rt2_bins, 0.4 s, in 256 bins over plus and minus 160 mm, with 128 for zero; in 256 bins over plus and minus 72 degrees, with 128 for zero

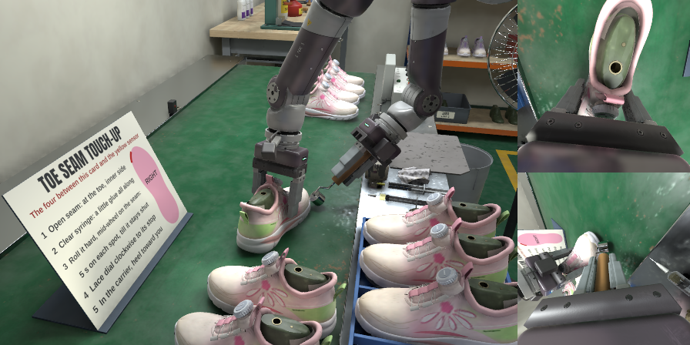R 424 -28 63, 56 44 -70, -54 -44 -72, 22. L 522 110 39, 2 19 -98, 100 -8 0, 67. Base. Camera 226 825 512, 37 -81 -46, -91 -42 0

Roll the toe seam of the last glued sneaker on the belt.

0 128 127 129 128 128 128 222 128 128 128 128 128 128 99 128 128 128
